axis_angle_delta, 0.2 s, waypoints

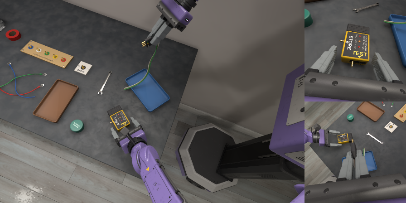R 608 72 318, 30 56 -77, 88 -47 0, 9. L 590 301 31, 73 -38 -57, -47 -88 0, 82. Camera 443 437 705, 14 -40 -91, -86 -50 9

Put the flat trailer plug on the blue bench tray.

right position: 0.0 0.0 -0.1; gripper: 0.0
left position: -0.1 0.1 0.0
